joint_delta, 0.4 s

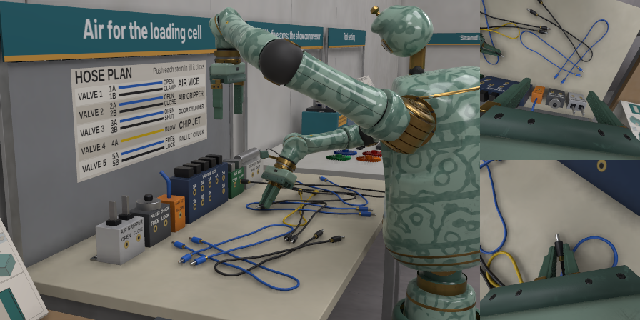R joints 67 44 -73 101 -127 61 -22, 549 -124 29, 30 49 -82, 85 -53 -1, 14. L joints 133 37 -100 84 162 -129 95, 517 217 360, 0 0 -100, 0 100 0, 110. Torso joints 272. Base. Camera -88 1547 532, 39 -90 -20, -92 -40 0

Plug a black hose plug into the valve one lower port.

R584452513546381627702493
